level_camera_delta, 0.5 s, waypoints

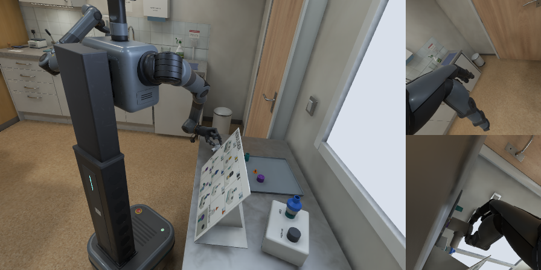R 136 657 1051, 38 11 -92, 91 -19 35, 13, tips 18 25 124, 25 65 125, 6 44 66, -14 43 58. L -536 263 1434, 0 100 0, -59 0 -81, 96, tips 17 13 122, 29 -106 123, 6 -107 125, -18 -107 121. Base. Camera 1526, 4 50 86, 100 -8 0

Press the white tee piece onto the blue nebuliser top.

R500509500500500500487t500507499i500495499m500500500r500499501 L500500500
